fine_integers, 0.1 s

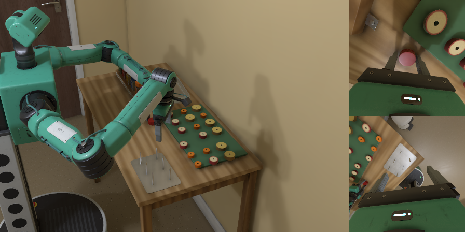R 502 -403 284, 0 0 -100, -56 -83 0, 110. L 579 47 17, -1 0 -100, 55 -83 0, 51. Base. Camera 151 -1577 1154, 26 79 -55, 95 -31 1
50179,-40250,28435,-30029,9122,64,11000,57946,4696,1658,30074,9079,-157,5085,0,0,0

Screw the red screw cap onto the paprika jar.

50194,-40256,28422,-30030,9122,70,11000,57971,4706,1701,30064,9073,-147,3127,-1,-21,0
